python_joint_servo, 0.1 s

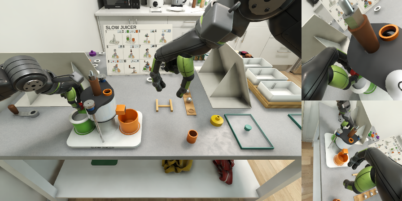R joints 100 36 -60 113 96 -87 27, 386 -45 1128, 0 -1 -100, 58 82 -1, 35, tips 15 22 125, 24 72 126, 7 72 125, -10 40 66, -22 39 60. L joints 96 64 -89 114 66 -69 55, 506 263 964, 1 -3 -100, -100 0 -1, 9, tips 16 -33 124, 25 -58 125, 5 -57 125, -10 -43 57, -22 -41 52. Torso joints 361. Base. Head 0 41. Camera 105 1 1337, 75 0 -66, 0 -100 0
right.servo_j([1.748, 0.620, -1.042, 1.976, 1.675, -1.511, 0.476])
right.gripper.move(0.035)
right.move_thumb(0.015, 0.022, 0.125)
right.move_index(0.024, 0.072, 0.126)
right.move_middle(0.007, 0.072, 0.125)
right.move_ring(-0.010, 0.040, 0.066)
right.move_little(-0.022, 0.039, 0.060)
left.servo_j([1.672, 1.114, -1.559, 1.985, 1.155, -1.211, 0.954])
left.gripper.move(0.009)
left.move_thumb(0.016, -0.033, 0.124)
left.move_index(0.025, -0.058, 0.125)
left.move_middle(0.005, -0.057, 0.125)
left.move_ring(-0.010, -0.043, 0.057)
left.move_little(-0.022, -0.041, 0.052)
torso.move(0.361)
base.move(0.000, 0.000, 0.000)
head.move(0.000, 0.722)

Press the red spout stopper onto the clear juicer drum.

right.servo_j([1.746, 0.619, -1.043, 1.972, 1.674, -1.511, 0.472])
right.move_middle(0.007, 0.071, 0.125)
right.move_ring(-0.010, 0.041, 0.066)
right.move_little(-0.021, 0.040, 0.059)
left.servo_j([1.658, 1.111, -1.566, 1.982, 1.145, -1.202, 0.958])
left.gripper.move(0.000)
left.move_thumb(0.018, -0.053, 0.118)
left.move_index(0.023, -0.049, 0.122)
left.move_middle(0.005, -0.048, 0.122)
left.move_ring(-0.010, -0.043, 0.056)
left.move_little(-0.022, -0.042, 0.051)
head.move(-0.002, 0.723)
